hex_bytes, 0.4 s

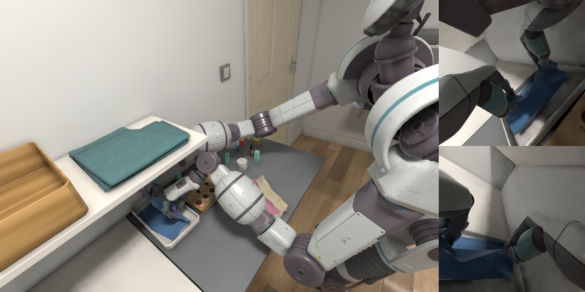R -368 656 621, -22 97 -13, -84 -26 -48, 0, tips 20 51 153, 30 62 155, 6 60 154. L -241 670 533, -23 96 -13, 84 26 47, 0, tips 22 -53 151, 30 -69 154, 6 -65 152. Base. Camera 755, -5 57 82, 100 9 0

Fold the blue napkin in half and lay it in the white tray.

86189D8F386B804817FFE8008008008008008008008008007B878E8D07708007FEFFF800800800800800800800800800800800800
